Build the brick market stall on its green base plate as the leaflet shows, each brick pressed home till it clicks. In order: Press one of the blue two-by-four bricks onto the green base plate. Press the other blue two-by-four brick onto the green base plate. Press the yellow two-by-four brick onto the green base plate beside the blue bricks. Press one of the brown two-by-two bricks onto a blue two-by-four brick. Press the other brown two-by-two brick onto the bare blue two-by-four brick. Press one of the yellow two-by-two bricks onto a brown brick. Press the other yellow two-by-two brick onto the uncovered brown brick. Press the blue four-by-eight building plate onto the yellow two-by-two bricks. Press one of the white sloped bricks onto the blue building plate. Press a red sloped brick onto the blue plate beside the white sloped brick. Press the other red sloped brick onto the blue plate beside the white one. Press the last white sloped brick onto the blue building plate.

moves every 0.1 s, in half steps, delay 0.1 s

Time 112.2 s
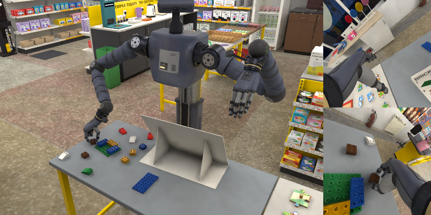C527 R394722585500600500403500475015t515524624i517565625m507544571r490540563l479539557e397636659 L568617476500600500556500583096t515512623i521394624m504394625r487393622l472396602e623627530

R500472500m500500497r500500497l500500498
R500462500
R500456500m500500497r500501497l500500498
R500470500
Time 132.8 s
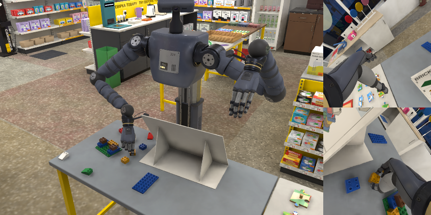C527 R455722556500600500508500400017t515524625i515567626m507544574r490540566l479540559e400647637 L568617476500600500556500583096t515512623i521394624m504394625r487393622l472396602e623627531

Rt503530489i505471488m500500497r500500497l501500497
R500496500t503531489m500500497r500500497
R500492500m500500497r500500497l501500498
R500482500t505529490i499471488m500500497r500500497l500500498
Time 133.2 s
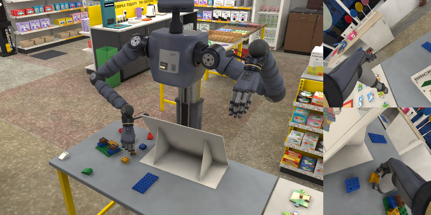C527 R455722556500600500508500400014t514526624i521565626m507544571r490540562l479540556e400647637 L568617476500600500556500583096t515512623i521394624m504394625r487393622l472396602e623627531

R500472500t508529490i497471487m500500497r500500497l500500498
R500462500t510529490m500500497r500501497l500500498e487480495
R500458500
R500470500t504530489i504471488m500500497r500501498l500501498
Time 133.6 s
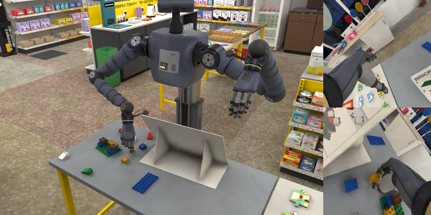C527 R455717556500600500508500400015t516526624i515566625m507544567r490540559l479540554e399644637 L568617476500600500556500583096t515512623i521394624m504394625r487393622l472396602e623627531

hold
hold
Rt505530489i496470487m500501498r500501499l500501499
R499498502t509529489i495470486
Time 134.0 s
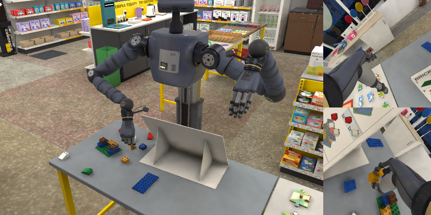C527 R455713556500600500508500400013t513527624i526565626m507544564r490541557l478541552e398642636 L568617476500600500556500583096t515512623i521394624m504394625r487393622l472396602e623627531

R490486503499496502500
R475474504498490506500t508530489i503471488r499502499
R453466507498480512500t502530489i505472489
R435466512497472516500
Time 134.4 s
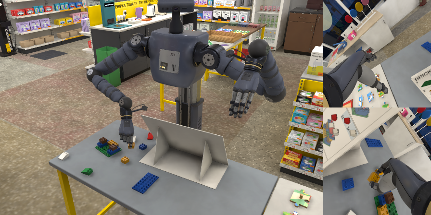C527 R452710557498600499512500401015t521526624i515565625m507545562r490542556l478542551e396640638 L568617476500600500556500583096t515512623i521394624m504394625r487393622l472396602e623627531

R424472512497470516500t498529489
R424480512499468516500t499529490i502471488
R433492511500468519500
R446506509501472517500
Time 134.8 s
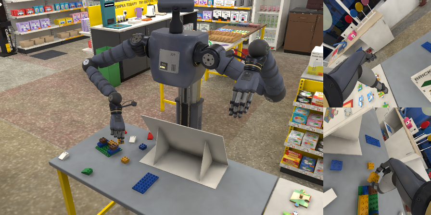C527 R437704559487599496533500405015t518526624i516566626m507545562r490543556l478542551e390627643 L568617476500600500556500583096t515512623i521394624m504394625r487393622l472396602e623627531

R468516506502478513500
R486520504501484509500e496490486
R497514501501492504500e498496489
hold
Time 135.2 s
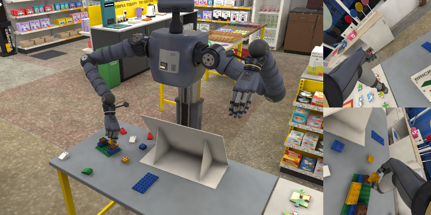C527 R429707560478597493548505412015t519526624i515566625m507545562r490543556l478542551e388622644 L568617476500600500557500583096t515512623i521394624m504394625r487393622l472396602e623627531

hold
hold
R500496500504494499500t500530489
R501494498508490496500
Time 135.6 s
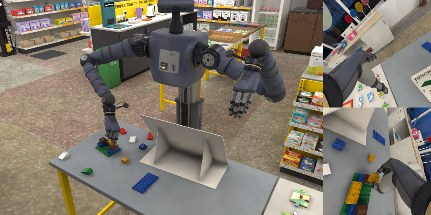C527 R429707560477597493549505413015t519526624i515566625m507545562r490543556l478542551e388622643 L568617476500600500556500583096t515512623i521394624m504394625r487393622l472396602e623627530

R498494495514484490500
R496494492519478487500
R491496489520476486500
R491502489520476484500t500529490e499476453
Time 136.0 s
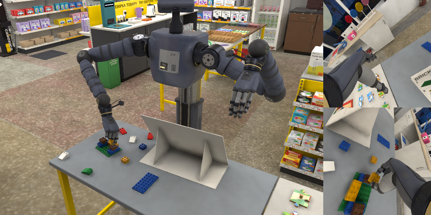C527 R429706560484599501561511421015t518526624i515566625m507545562r490543556l478542551e386614636 L568617476500600500556500583096t515512623i521394624m504394625r487393622l472396602e623627530

R494506492520476484500
R499508497518476483500
R499504497513480486500
R500502500508486488500
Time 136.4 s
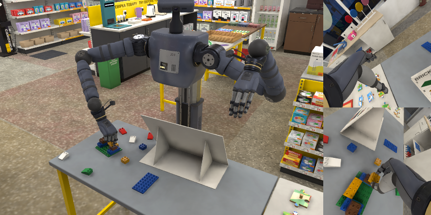C527 R428707558494599513574513435015t516526624i515566625m507545562r490543556l478542551e387612627 L568617476500600500556500583096t515512623i521394624m504394625r487393622l472396602e623627531

R502502501504492493500
hold
hold
hold
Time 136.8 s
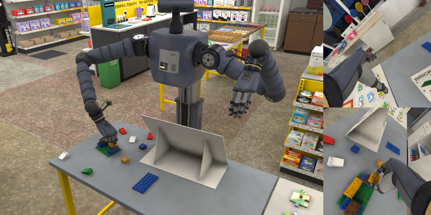C527 R428708558497599516578512439015t516526624i515566625m507545562r490543556l478542551e387614626 L568617476500600500557500583096t515512623i521394624m504394625r487393622l472396602e623627531

R502508501500506500500
R501514503500512500500
R501512503
R499506502t500529490
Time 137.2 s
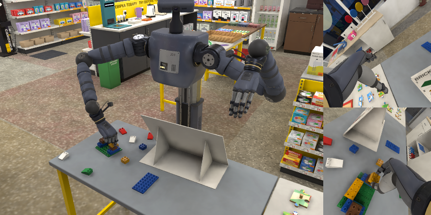C527 R428710559498599516575512435015t516526624i515566625m507545562r490543556l478542551e388615626 L568617476500600500556500583096t515512623i521394624m504394625r487393622l472396602e623627531

R501502504
R501502509499500502500
R501502511489500501500e495492520
R500502513477500500500e495498539
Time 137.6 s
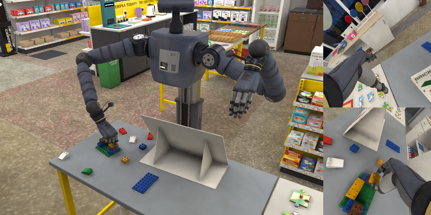C527 R428710560498599516575512435015t514526624i515566625m507545562r490543556l478542551e387615627 L568617476500600500556500583096t515512623i521394624m504394625r487393622l472396602e623627531

R498504512475500500500
R499506510477500500500
R500506506485500501500t504529490
hold
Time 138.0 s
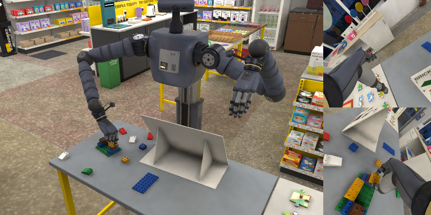C527 R428710561498600499575501434015t513526624i515566625m507545562r490543556l478542551e387616635 L568617476500600500556500583096t515512623i521394624m504394625r487393622l472396602e623627531

hold
R499514502
R499520502
R501526503
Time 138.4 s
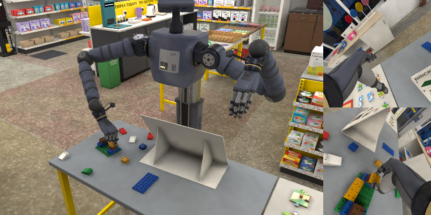C527 R428711561497600496575499433015t513526624i515565625m507545562r490543556l478542551e387616636 L568617476500600500557500583096t515512623i521394624m504394625r487393622l472396602e623627531

R501534503
R499538504
R499540504
hold
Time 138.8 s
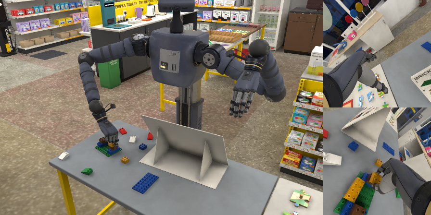C527 R428713561497600495575499433015t513525624i515564625m507545562r490543556l478542551e387617636 L568617477500600500557500582096t515512623i521394624m504394625r487393622l472396602e623627531

hold
Rt504526492i503480492m500500501
Rt504526491i504479491
R499520504503500499500
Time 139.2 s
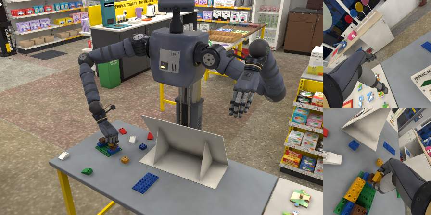C527 R428714561497600496575499433010t513528624i516560624m507545562r490543556l478542551e387618635 L568617477500600500556500583096t515512623i521394624m504394625r487393622l472396602e623627531

R499516504t504520494i503485494m500500502r500499502l500499501
R502512507t500507499i499498499m499499506r500498506l501498505
R502506507t500498501i498506501m500497508r500499506l500499505
R502502505t500495501i498509501m500499505r500499504l501499504
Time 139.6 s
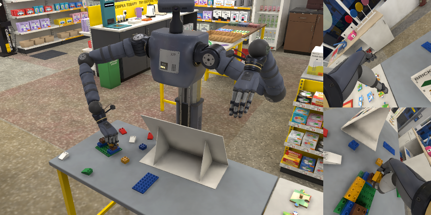C527 R428714561497600496574499433009t514529623i517562624m506544567r490541560l478540554e387618636 L568617476500600500556500583096t515512623i521394624m504394625r487393622l472396602e623627531

R503500503t501494501i498510501m500500504r500500502l500500502
R502500501t501494501i498509501m500500504r500500502l500500502
R501498498i500504500m500500503r500500502l500500502
Rt500497500i500502500r500500502
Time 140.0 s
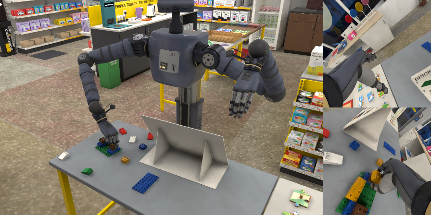C527 R428714561498600497575500433020t515523625i515572625m507543572r490541563l478540557e387618636 L568617476500600500556500583096t515512623i521394624m504394625r487393622l472396602e623627531

R500498500m500501501l501500501
Ri500501500r500499501
Rl501500501
Rt500496500i500503500r500499501
